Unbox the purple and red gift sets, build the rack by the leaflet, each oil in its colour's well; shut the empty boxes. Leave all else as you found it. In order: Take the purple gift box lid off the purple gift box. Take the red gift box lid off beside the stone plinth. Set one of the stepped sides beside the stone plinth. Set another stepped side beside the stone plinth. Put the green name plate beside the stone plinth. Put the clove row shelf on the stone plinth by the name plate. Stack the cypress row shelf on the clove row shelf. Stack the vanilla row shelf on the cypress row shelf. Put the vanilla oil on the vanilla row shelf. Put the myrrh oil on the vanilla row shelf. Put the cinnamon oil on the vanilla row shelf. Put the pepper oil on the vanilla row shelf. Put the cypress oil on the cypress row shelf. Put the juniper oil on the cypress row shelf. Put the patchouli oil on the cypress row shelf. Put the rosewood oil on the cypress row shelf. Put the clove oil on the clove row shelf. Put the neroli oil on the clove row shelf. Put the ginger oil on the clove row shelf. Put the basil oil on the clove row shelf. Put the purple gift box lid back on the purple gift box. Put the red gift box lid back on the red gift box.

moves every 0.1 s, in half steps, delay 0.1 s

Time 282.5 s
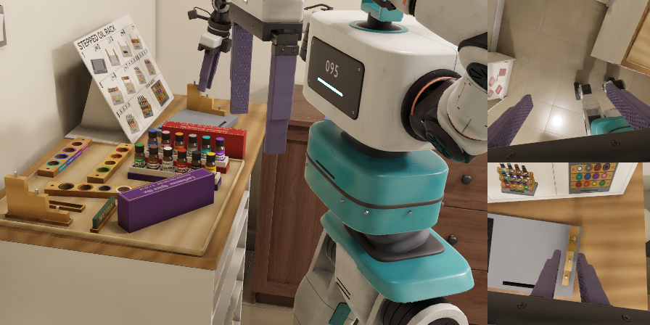C524 R476633681480598507536500593028e556576644 L507569429500600500469500595128e565528390

R461478414500498500500
R456496404498496499500
R456500404498496499500e475498503
R457500403498496499500e468502503
R457500403e460502502
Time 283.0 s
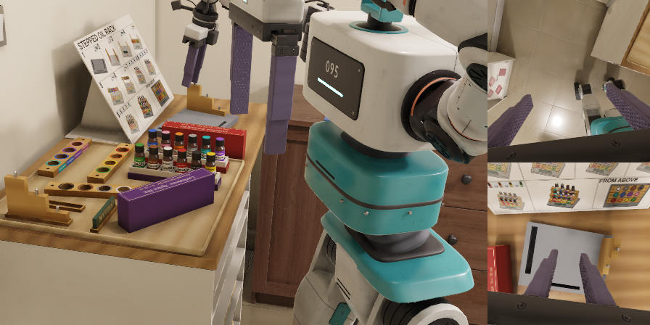C524 R466625659480598507534500594038e552574645 L507569428500600500469500595128e565529390

R456500404499496502500
R456500404
R457500403500496500500
R455500401
R456500404497496500500
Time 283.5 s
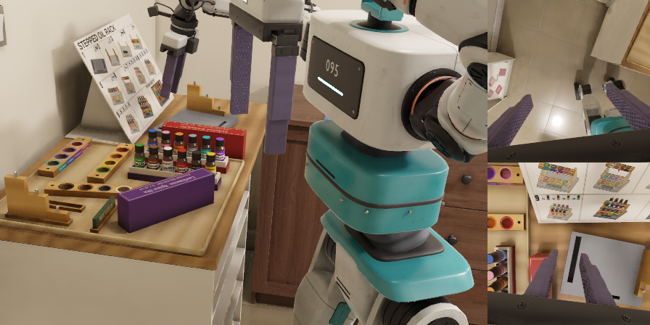C524 R454625632480598507531499595038e540572645 L507569428500600500469500595128e565528390

R456500404497496500500
R457498403500496500500
R457498403500496500500
R456500404499496502500
R456500404499496502500
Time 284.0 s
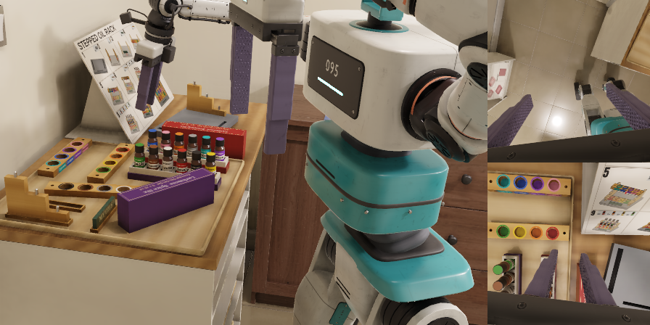C524 R442625605480598506527499596038e519569640 L507569428500600500469500595128e565528390

R457500403
R457500403500496500500
R456498404e425488446
R456498404499496502500e430488443
R456498404e432488434
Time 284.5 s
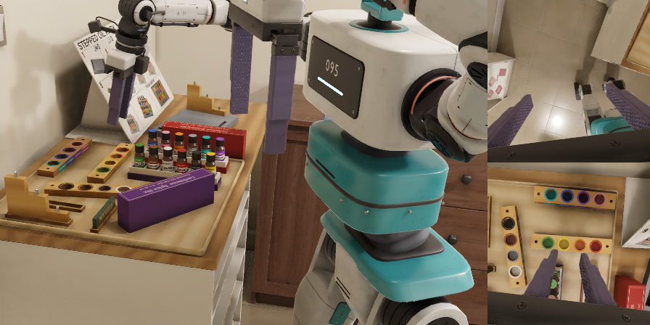C524 R430625578480598506524499597038e496567627 L507569429500600500469500595128e565528390

R456500404499496502500
R454498403
R457500403499496502500
R458500404
R456500404500496503500
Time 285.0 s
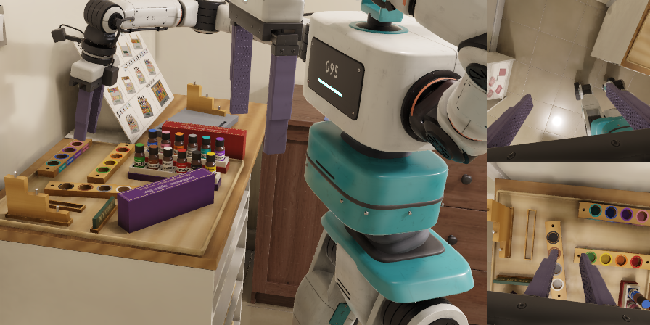C524 R418625551480598504521500598038e479565606 L507569428500600500469500595128e565528390

R456500404
R456500404499496502500
R458500408499496502500
R461500416
R471502437500498503500
